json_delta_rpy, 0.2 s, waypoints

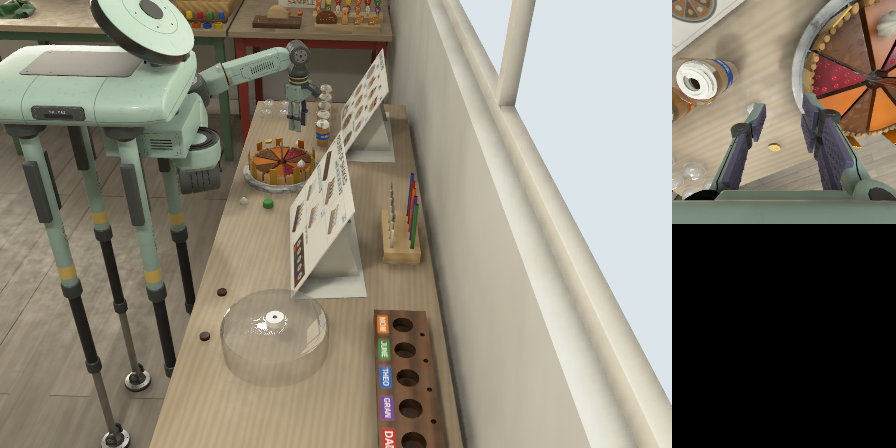R 468 485 124, 0 -1 -100, -49 -87 1, 43. Base. Camera 612 -1457 1045, 0 82 -57, 100 2 2

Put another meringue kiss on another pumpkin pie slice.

{"arm": {"position": {"x": -7.6, "y": 72.2, "z": -45.4}, "rotation": {"roll": 0.6, "pitch": -0.2, "yaw": 1.1}, "grip": 0.35}, "base": {"forward": 0.0, "left": -0.9, "turn_left": 0.0}}
